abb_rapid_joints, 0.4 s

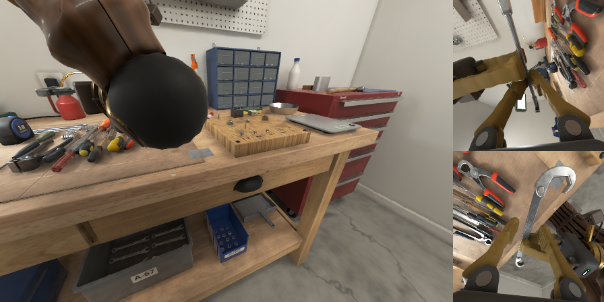R joints 117 2 65 66 124 82 123, 522 9 161, 0 0 -100, -93 -38 1, 36. L joints 121 -17 43 110 51 106 -118, 504 38 149, 93 37 0, 0 0 -100, 4. Torso joints 380. Camera 173 -37 171, 82 -36 -44, -40 -92 1
T_ROB_R: MoveAbsJ [117.4,1.6,65.3,65.6,124.1,81.9,123.4], vmax, fine, tool0;
T_ROB_R: g_MoveTo 36.0;
T_ROB_L: MoveAbsJ [120.8,-16.6,42.8,109.8,51.1,106.2,-117.6], vmax, fine, tool0;
T_ROB_L: g_MoveTo 3.8;
Set_torso [380.3];

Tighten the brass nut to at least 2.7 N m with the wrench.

T_ROB_R: MoveAbsJ [117.0,1.8,65.1,66.2,123.8,81.1,123.7], vmax, fine, tool0;
T_ROB_L: MoveAbsJ [120.8,-16.6,42.8,109.8,51.1,106.3,-117.4], vmax, fine, tool0;
T_ROB_L: g_MoveTo 0.0;
